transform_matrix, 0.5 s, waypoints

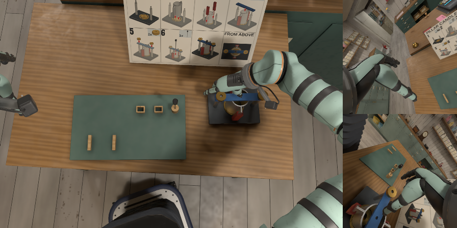R 409 -392 1022, 0 0 -100, 37 93 0, 61, tips 13 -11 103, 13 89 104, 5 37 62. L 467 30 1350, 0 0 -100, -100 0 0, 81, tips 13 10 103, 18 -89 104, 3 -90 105. Base. Camera 226 -174 1829, 21 -7 -98, -32 -95 0
right matrix: -0.931 0.366 -0.001 0.409 0.366 0.931 0.004 -0.392 0.002 0.003 -1.000 1.022; gripper: 0.061; thumb: 0.013 -0.011 0.103; index: 0.013 0.089 0.104; middle: 0.005 0.037 0.062
left matrix: 0.002 -1.000 0.000 0.467 -1.000 -0.002 -0.002 0.030 0.002 0.000 -1.000 1.350; gripper: 0.081; thumb: 0.013 0.010 0.103; index: 0.018 -0.089 0.104; middle: 0.003 -0.090 0.105
base: 0.000 0.000 0.000

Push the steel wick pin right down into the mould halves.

right matrix: -0.909 0.416 -0.003 0.419 0.416 0.909 0.005 -0.347 0.005 0.004 -1.000 1.028; gripper: 0.036; thumb: 0.013 0.006 0.104; index: 0.013 0.068 0.105; middle: 0.005 0.036 0.062
left matrix: 0.001 -1.000 0.000 0.467 -1.000 -0.001 -0.002 0.030 0.002 0.000 -1.000 1.350
